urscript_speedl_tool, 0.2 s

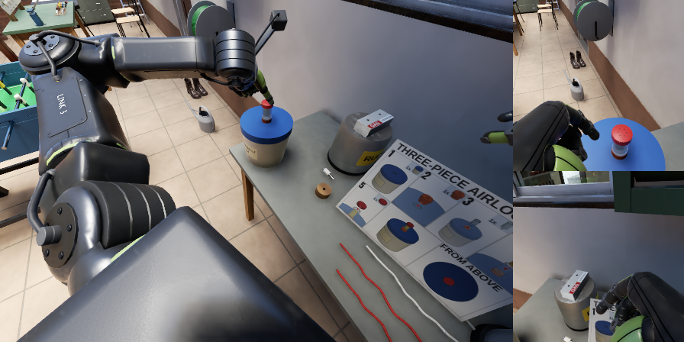R 333 159 201, -42 73 54, 79 0 62, 34, tips 15 13 124, 15 80 125, 7 44 74, -10 40 66, -21 39 60. L 18 283 500, 49 82 29, 51 0 -86, 40, tips 15 -9 124, 15 -85 125, 6 -44 74, -10 -40 66, -22 -39 60. Base. Head 40 52. Camera 644, 0 79 62, 100 0 0

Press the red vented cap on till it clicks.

speedl(in_tool([0.000, 0.000, 0.000, 0.00, 0.00, 0.00]), a=5) # right
rq_move(167) # right
set_thumb([0.000, 0.000, 0.000]) # right
set_index([0.000, 0.000, 0.000]) # right
set_middle([0.000, 0.000, 0.000]) # right
set_ring([0.000, 0.000, 0.000]) # right
set_little([0.000, 0.000, 0.000]) # right
speedl(in_tool([-0.012, 0.022, -0.024, 0.00, 0.00, 0.00]), a=5) # left
rq_move(147) # left
set_thumb([0.000, 0.000, 0.000]) # left
set_index([0.000, 0.000, 0.000]) # left
set_middle([0.000, 0.000, 0.000]) # left
set_ring([0.000, 0.000, 0.000]) # left
set_little([0.000, 0.000, 0.000]) # left
set_base([0.000, 0.000, 0.00])
set_head([0.00, 0.00])
